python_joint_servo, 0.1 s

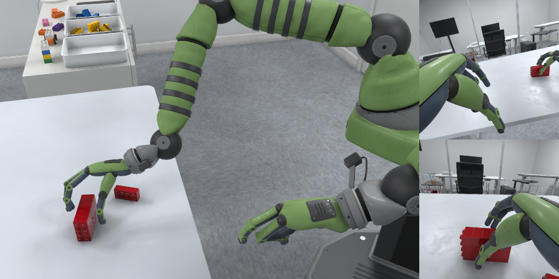R joints 75 57 36 97 -2 -46 -11, 609 -731 50, 60 -11 -79, 32 -87 37, 67, tips 15 0 145, 24 82 144, 6 82 144. L joints -36 60 -5 99 -33 -30 31, 591 -281 194, 4 -54 -84, -73 56 -39, 49, tips 15 5 144, 15 -86 144, 6 -33 81. Torso joints 514. Camera 1077 -100 759, -70 -43 -57, -52 86 -1
right.servo_j([1.306, 0.997, 0.620, 1.691, -0.029, -0.811, -0.196])
right.gripper.move(0.067)
right.move_thumb(0.015, 0.000, 0.145)
right.move_index(0.024, 0.082, 0.144)
right.move_middle(0.006, 0.082, 0.144)
left.servo_j([-0.633, 1.045, -0.095, 1.730, -0.569, -0.531, 0.540])
left.gripper.move(0.049)
left.move_thumb(0.015, 0.005, 0.144)
left.move_index(0.015, -0.086, 0.144)
left.move_middle(0.006, -0.033, 0.081)
torso.move(0.514)

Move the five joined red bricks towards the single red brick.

right.servo_j([1.340, 0.886, 0.636, 1.768, 0.002, -0.783, -0.180])
right.gripper.move(0.074)
right.move_thumb(0.015, -0.004, 0.144)
right.move_index(0.024, 0.086, 0.143)
right.move_middle(0.006, 0.086, 0.144)
left.move_middle(0.006, -0.033, 0.080)
